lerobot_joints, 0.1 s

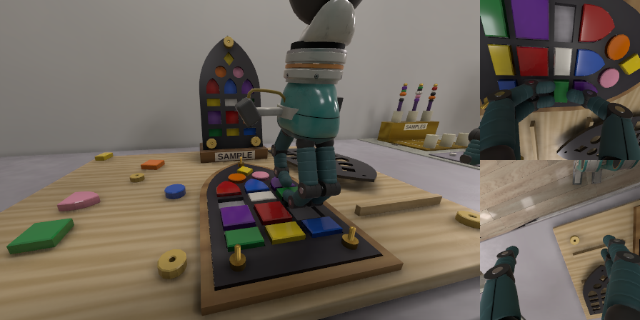R joints 135 100 -109 132 -76 78 145, 375 -299 931, 0 0 -100, 0 100 0, 126, tips 0 -75 146, 12 74 147, -12 74 147. L joints 138 27 -110 100 -75 58 109, 431 -54 852, 11 4 -99, 96 26 12, 15, tips 0 18 130, 12 -15 131, -12 -15 131. Torso joints 408. Base. Camera 192 5 980, 95 5 -31, 6 -100 0
{"right_j1.pos": 135.0, "right_j2.pos": 99.6, "right_j3.pos": -108.7, "right_j4.pos": 131.8, "right_j5.pos": -76.3, "right_j6.pos": 77.7, "right_j7.pos": 144.8, "right_grip.pos": 100, "right_thumb_x.pos": 0.0, "right_thumb_y.pos": -74.9, "right_thumb_z.pos": 145.6, "right_index_x.pos": 11.5, "right_index_y.pos": 73.6, "right_index_z.pos": 146.7, "right_middle_x.pos": -11.5, "right_middle_y.pos": 73.6, "right_middle_z.pos": 146.7, "left_j1.pos": 137.6, "left_j2.pos": 26.8, "left_j3.pos": -109.8, "left_j4.pos": 100.4, "left_j5.pos": -74.7, "left_j6.pos": 58.5, "left_j7.pos": 108.6, "left_grip.pos": 12, "left_thumb_x.pos": 0.0, "left_thumb_y.pos": 17.6, "left_thumb_z.pos": 130.3, "left_index_x.pos": 11.5, "left_index_y.pos": -14.5, "left_index_z.pos": 131.0, "left_middle_x.pos": -11.5, "left_middle_y.pos": -14.5, "left_middle_z.pos": 131.0, "t1.pos": 407.7, "forward.pos": 0.0, "left.pos": 0.0, "turn_left.pos": 0.0}

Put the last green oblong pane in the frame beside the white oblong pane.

{"right_j1.pos": 135.0, "right_j2.pos": 99.6, "right_j3.pos": -108.7, "right_j4.pos": 131.8, "right_j5.pos": -76.3, "right_j6.pos": 77.7, "right_j7.pos": 144.8, "right_grip.pos": 100, "right_thumb_x.pos": 0.0, "right_thumb_y.pos": -74.9, "right_thumb_z.pos": 145.6, "right_index_x.pos": 11.5, "right_index_y.pos": 73.6, "right_index_z.pos": 146.8, "right_middle_x.pos": -11.5, "right_middle_y.pos": 73.6, "right_middle_z.pos": 146.8, "left_j1.pos": 137.5, "left_j2.pos": 26.8, "left_j3.pos": -109.9, "left_j4.pos": 100.4, "left_j5.pos": -74.8, "left_j6.pos": 58.4, "left_j7.pos": 108.7, "left_grip.pos": 0, "left_thumb_x.pos": 0.0, "left_thumb_y.pos": 12.6, "left_thumb_z.pos": 127.3, "left_index_x.pos": 11.5, "left_index_y.pos": -10.5, "left_index_z.pos": 129.0, "left_middle_x.pos": -11.5, "left_middle_y.pos": -10.5, "left_middle_z.pos": 129.0, "t1.pos": 407.7, "forward.pos": -0.1, "left.pos": -0.2, "turn_left.pos": 0.0}
